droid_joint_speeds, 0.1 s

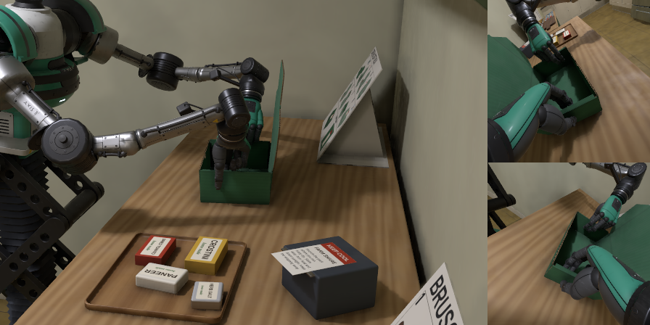R joints 54 21 -28 70 74 -102 -64, 520 -133 52, -13 -2 -99, -8 100 -1, 20, tips 15 29 124, 24 64 125, 6 64 125, -10 39 66, -21 39 59. L joints 61 32 -51 77 91 -81 -45, 516 96 51, -16 -3 -99, -16 99 0, 10, tips 14 -33 124, 23 -58 124, 6 -57 124, -10 -42 56, -22 -41 53. Torso joints 269. Base. Camera 770 -1414 533, -14 94 -32, 99 16 2

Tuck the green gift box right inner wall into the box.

[0.03, 0.02, 0.08, 0.05, 0.06, -0.04, 0.04, 0.79, 0.000, 0.000, 0.000, 0.000, 0.000, 0.000, 0.000, 0.000, 0.000, 0.000, 0.000, 0.000, 0.000, 0.000, 0.000, 0.07, -0.08, -0.07, -0.09, -0.09, -0.02, 0.00, 1.00, 0.000, 0.000, 0.000, 0.000, 0.000, 0.000, 0.000, 0.000, 0.000, 0.000, 0.000, 0.000, 0.000, 0.000, 0.000, 0.001, 0.000, 0.000, 0.00]
